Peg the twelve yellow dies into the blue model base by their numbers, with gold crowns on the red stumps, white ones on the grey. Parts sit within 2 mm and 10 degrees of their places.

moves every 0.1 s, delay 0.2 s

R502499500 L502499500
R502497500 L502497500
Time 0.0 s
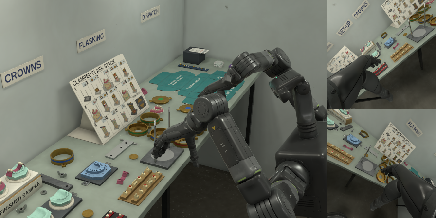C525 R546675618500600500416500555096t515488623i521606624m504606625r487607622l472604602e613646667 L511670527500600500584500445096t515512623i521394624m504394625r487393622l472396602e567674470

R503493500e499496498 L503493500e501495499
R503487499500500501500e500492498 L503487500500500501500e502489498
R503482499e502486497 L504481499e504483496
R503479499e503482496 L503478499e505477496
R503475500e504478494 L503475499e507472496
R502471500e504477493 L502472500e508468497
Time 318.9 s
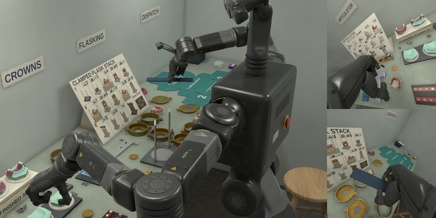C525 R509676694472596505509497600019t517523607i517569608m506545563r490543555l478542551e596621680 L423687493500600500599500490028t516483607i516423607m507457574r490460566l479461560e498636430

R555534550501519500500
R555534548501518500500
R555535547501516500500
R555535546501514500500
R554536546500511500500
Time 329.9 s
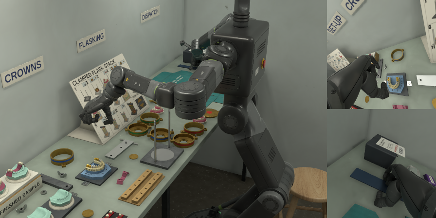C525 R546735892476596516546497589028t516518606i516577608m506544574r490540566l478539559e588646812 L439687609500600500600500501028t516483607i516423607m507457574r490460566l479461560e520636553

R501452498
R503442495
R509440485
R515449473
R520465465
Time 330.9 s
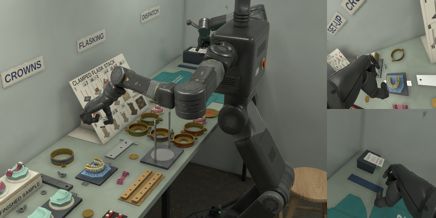C525 R555701877475596516547497588028t516518606i516577608m506544574r490540566l478539559e621633809 L440687609500600500600500501028t516483607i516423607m507457574r490460566l479461560e520636553

R499500500
hold
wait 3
R499500500
R499501500
hold
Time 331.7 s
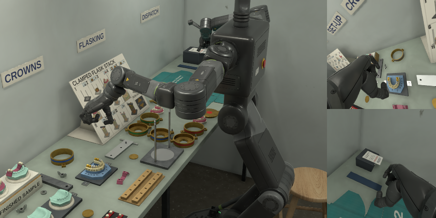C525 R556700875475596516547498588028t516518606i516577608m506544574r490540566l478539559e623633809 L440687609500600500600500501028t516483607i516423607m507457574r490460566l479461560e520636553

hold
hold
hold
hold
hold
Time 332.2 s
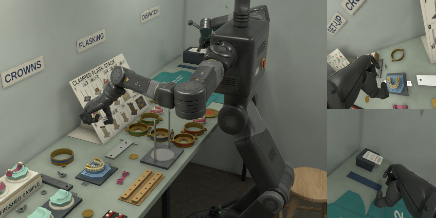C525 R556701875475596516547498588028t516518606i516577608m506544574r490540566l478539559e623633809 L440687609500600500600500501028t516483607i516423607m507457574r490460566l479461560e520636553

hold
hold
hold
hold
hold
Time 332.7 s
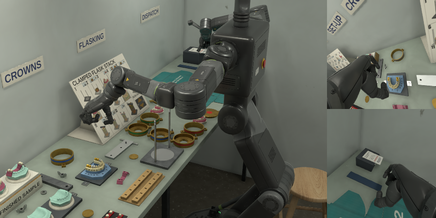C525 R556701875475596516547498588028t516518606i516577608m506544574r490540566l478539559e623633809 L440687609500600500600500501028t516483607i516423607m507457574r490460566l479461560e520636553

done
